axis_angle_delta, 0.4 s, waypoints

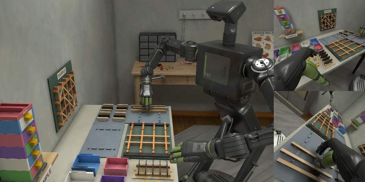R 291 -325 42, 4 4 -100, 61 79 5, 16, tips 15 32 124, 23 62 125, 6 62 125, -10 40 66, -21 39 60. L 533 271 146, -26 -46 -85, -70 70 -16, 96, tips 15 12 123, 21 -106 124, 4 -106 125, -13 -107 122, -28 -104 102. Base. Camera 1103 816 731, -50 -78 -38, -84 54 -2

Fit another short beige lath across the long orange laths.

right position: -0.1 0.1 -2.2; rotation: -0.57 -0.37 0.74 0.7; thumb: 0.0 0.0 0.0; index: 0.0 0.0 0.0; middle: 0.0 -0.1 0.0; ring: 0.0 0.0 -0.1; little: 0.0 0.0 0.0
left position: 0.0 0.0 0.0
